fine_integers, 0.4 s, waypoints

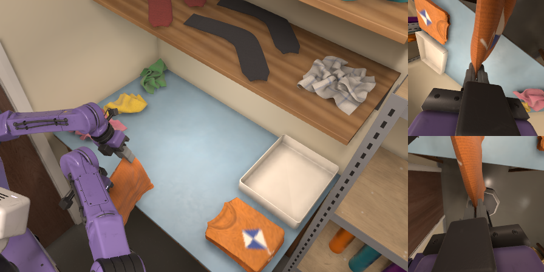R 334 171 261, 15 7 -99, 41 -91 0, 8. L 475 239 260, 33 -30 -89, -37 83 -42, 9. Base. Camera 167 -406 1189, 46 45 -76, 74 -68 4
33442,17080,26072,-30303,-6447,-2542,838,47544,23877,26041,-6438,27557,-5552,910,0,0,0

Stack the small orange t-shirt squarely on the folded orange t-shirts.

33393,17071,26098,-30310,-6397,-2540,452,47508,23863,26095,-6388,27551,-5554,534,2935,-59,-416
